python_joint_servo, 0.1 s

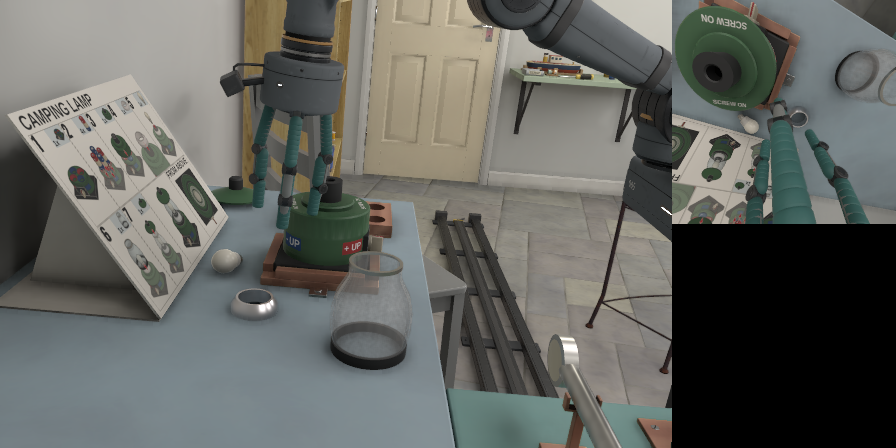R joints -45 39 57 42 -28 91 95, 688 166 128, 9 -1 -100, -90 43 -8, 72. Torso joints 759. Camera 590 985 406, 3 -94 -34, -100 -6 7
arm.servo_j([-0.790, 0.674, 0.986, 0.731, -0.494, 1.595, 1.664])
arm.gripper.move(0.072)
torso.move(0.759)

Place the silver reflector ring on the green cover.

arm.servo_j([-0.805, 0.658, 1.043, 0.765, -0.423, 1.438, 1.410])
